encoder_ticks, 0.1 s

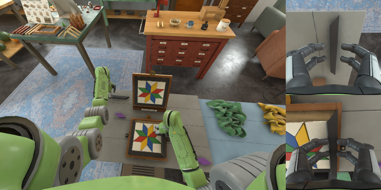R joints -19 -52 63 88 137 122 -113, 310 -117 47, 0 0 -100, 0 -100 0, 17, tips 19 -17 131, 18 16 131, -18 16 131, -18 -17 131. L joints 13 24 21 50 141 117 -54, 588 315 41, -1 0 -100, 100 -3 -1, 35, tips 19 25 131, 18 -26 131, -18 -26 131, -18 26 131. Torso joints 783. Base. Camera 103 7 797, 55 5 -83, 9 -100 0
1826,1454,2768,3048,3612,3441,765,17,19,-17,131,18,16,131,-18,16,131,-18,-17,131,2195,2327,2285,2612,3648,3380,1432,35,19,25,131,18,-26,131,-18,-26,131,-18,26,131,783,0,0,2048

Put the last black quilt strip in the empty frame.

1825,1463,2756,3042,3619,3428,774,3,19,-12,128,18,6,127,-18,6,127,-18,-7,126,2195,2337,2255,2602,3674,3333,1458,28,19,22,131,18,-21,131,-18,-21,131,-18,21,131,783,0,0,2048
